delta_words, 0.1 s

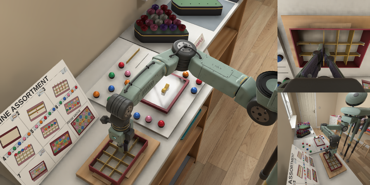R -61 1119 714, 0 100 0, -53 0 -85, 1. Base. Camera 1183, 0 75 66, 100 0 0

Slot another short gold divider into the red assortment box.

R right 0 open 15 B500500500
